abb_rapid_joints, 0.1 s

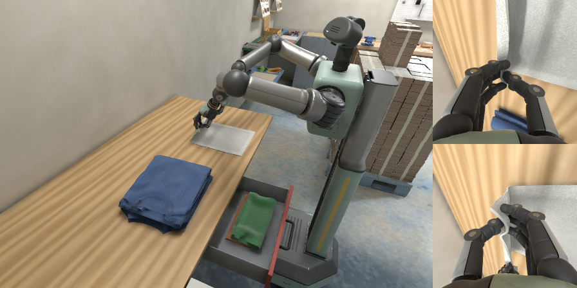R joints 110 17 -118 94 -59 -11 -15, 664 -76 963, 48 0 -88, -88 -1 -48, 0, tips 0 -5 143, 23 1 144, 0 12 147, -23 4 145. L joints 107 24 -114 96 -62 -14 159, 660 112 962, 48 0 -88, -88 4 -48, 0, tips 0 4 143, 23 0 143, 0 -13 148, -23 -2 144. Torso joints 726. Base. Camera 128 1176 1635, 31 -77 -55, -92 -39 3
T_ROB_R: MoveAbsJ [109.6,17.2,-118.5,93.5,-59.3,-10.8,-15.0], vmax, fine, tool0;
T_ROB_R: g_MoveTo 0.0;
T_ROB_R: Set_thumb [0.0,-5.1,142.8];
T_ROB_R: Set_index [23.0,1.5,143.9];
T_ROB_R: Set_middle [0.0,11.7,147.3];
T_ROB_R: Set_ring [-23.0,3.8,144.7];
T_ROB_L: MoveAbsJ [106.9,24.1,-114.4,96.4,-62.0,-13.9,158.6], vmax, fine, tool0;
T_ROB_L: g_MoveTo 0.1;
T_ROB_L: Set_thumb [0.0,4.3,143.2];
T_ROB_L: Set_index [23.0,-0.4,143.3];
T_ROB_L: Set_middle [0.0,-13.5,148.5];
T_ROB_L: Set_ring [-23.0,-1.9,144.4];
Set_torso [725.8];
Set_base [0.0,0.0,0.0];

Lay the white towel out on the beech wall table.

T_ROB_R: MoveAbsJ [110.2,18.4,-119.9,102.3,-58.9,-19.3,-8.8], vmax, fine, tool0;
T_ROB_R: Set_thumb [0.0,2.5,139.1];
T_ROB_R: Set_index [23.0,1.2,143.7];
T_ROB_R: Set_middle [0.0,1.8,143.5];
T_ROB_R: Set_ring [-23.0,2.7,143.8];
T_ROB_L: MoveAbsJ [107.3,25.9,-116.1,105.3,-61.4,-22.3,162.8], vmax, fine, tool0;
T_ROB_L: g_MoveTo 0.0;
T_ROB_L: Set_thumb [0.0,-3.5,139.5];
T_ROB_L: Set_index [23.0,-2.2,143.5];
T_ROB_L: Set_middle [0.0,0.8,143.3];
T_ROB_L: Set_ring [-23.0,-1.7,144.4];
Set_base [0.1,0.0,0.0];
